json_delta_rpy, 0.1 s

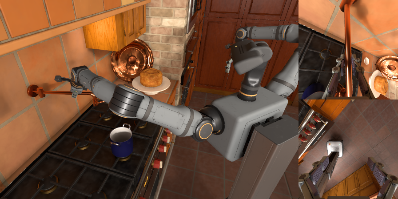R 402 -337 403, 0 0 -100, 0 -100 0, 106. L 605 592 384, 67 16 -72, 71 -41 57, 17. Camera -344 629 900, 75 -38 -54, -45 -89 0

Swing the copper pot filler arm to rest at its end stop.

{"left": {"position": {"x": -9.6, "y": 8.9, "z": -0.2}, "rotation": {"roll": 2.7, "pitch": 1.7, "yaw": -3.8}, "grip": 0.10}}
